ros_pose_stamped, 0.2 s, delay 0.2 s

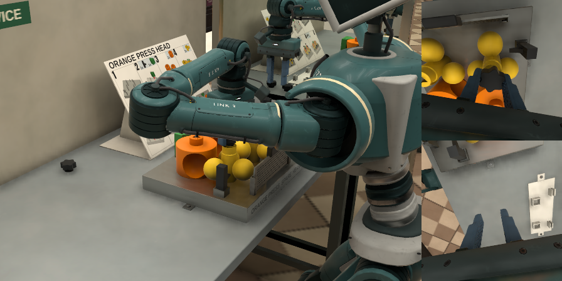R 339 -225 209, -1 0 -100, 100 -1 -1, 31. L 312 101 152, 2 -1 -100, 33 94 0, 36. Base. Camera -236 1103 644, 47 -79 -40, -86 -52 1
right_pose: {position: {x: 0.3393, y: -0.2247, z: 0.2085}, orientation: {x: -0.710, y: -0.704, z: 0.002, w: 0.002}}
right_gripper: {position: 0.0312}
left_pose: {position: {x: 0.3118, y: 0.1013, z: 0.1518}, orientation: {x: 0.166, y: 0.986, z: -0.002, w: 0.009}}
left_gripper: {position: 0.0357}
base: {forward: 0.0000, left: 0.0000, turn_left: 0.000}

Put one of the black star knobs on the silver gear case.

right_pose: {position: {x: 0.3388, y: -0.2246, z: 0.2087}, orientation: {x: -0.710, y: -0.704, z: 0.002, w: 0.002}}
left_pose: {position: {x: 0.3097, y: 0.1015, z: 0.1507}, orientation: {x: 0.483, y: 0.876, z: 0.002, w: 0.008}}
left_gripper: {position: 0.0322}
